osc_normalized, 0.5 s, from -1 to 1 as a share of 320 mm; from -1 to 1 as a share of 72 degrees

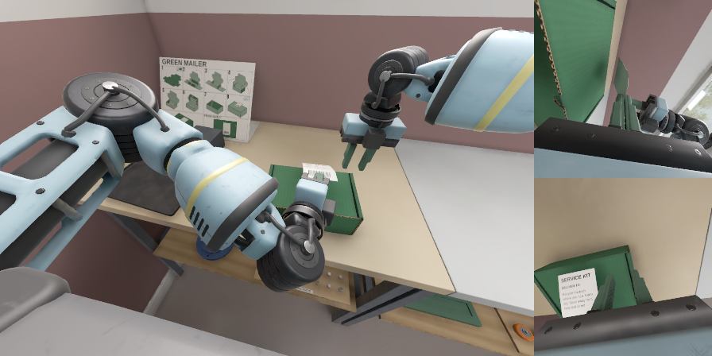R 589 -129 138, 0 2 -100, 3 -100 -2, 30. L 501 -38 150, 96 -22 -18, 18 1 98, 0. Base. Head 12 45. Camera 204 17 434, 69 15 -71, 21 -98 0

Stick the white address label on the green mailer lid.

[-0.014, 0.237, -0.046, 0.000, 0.000, 0.000, 0.46, -0.042, 0.001, -0.132, 0.001, 0.000, -0.011, 1.00, 0.000, 0.000, 0.000, 0.000, 0.000]
